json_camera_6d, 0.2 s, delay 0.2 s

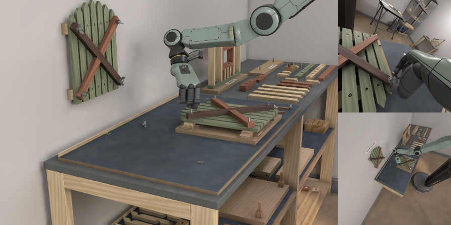R 78 -14 1689, 2 96 29, 26 27 -93, 2, tips 23 41 129, 25 70 130, 8 53 80, -13 50 71. Base. Camera 580, -2 -96 -29
{"arm": {"position": [0.078, -0.014, 1.689], "rotation": [0.964, -0.093, 0.249, 0.265, 0.272, -0.925], "gripper": 0.002, "thumb": [0.023, 0.041, 0.129], "index": [0.025, 0.070, 0.130], "middle": [0.008, 0.053, 0.080], "ring": [-0.013, 0.050, 0.071]}, "base": [0.000, 0.000, 0.000]}

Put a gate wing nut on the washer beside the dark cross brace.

{"arm": {"position": [0.077, -0.013, 1.693], "rotation": [0.965, -0.095, 0.245, 0.262, 0.280, -0.923], "gripper": 0.000, "thumb": [0.023, 0.043, 0.128], "index": [0.025, 0.067, 0.129], "middle": [0.008, 0.053, 0.081], "ring": [-0.013, 0.050, 0.071]}, "base": [0.000, 0.000, 0.000]}
